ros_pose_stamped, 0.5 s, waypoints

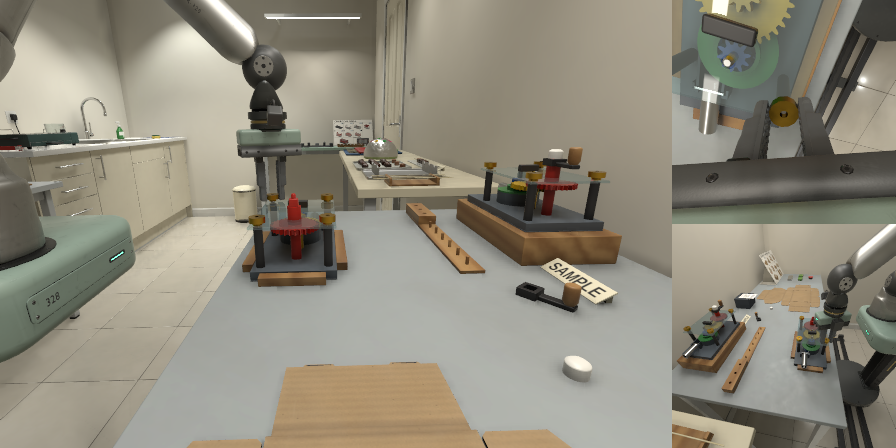R 366 263 900, -1 0 -100, -94 -34 0, 24. Base. Camera 451 -409 1029, 5 96 -28, 100 -6 -1
pose: {position: {x: 0.3662, y: 0.2633, z: 0.8999}, orientation: {x: 0.818, y: -0.575, z: -0.003, w: 0.000}}
gripper: {position: 0.0238}
base: {forward: 0.0000, left: 0.0000, turn_left: 0.000}

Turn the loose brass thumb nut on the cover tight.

pose: {position: {x: 0.3672, y: 0.2624, z: 0.8988}, orientation: {x: 0.456, y: -0.890, z: -0.002, w: 0.000}}
gripper: {position: 0.0139}
base: {forward: 0.0000, left: -0.0001, turn_left: 0.000}
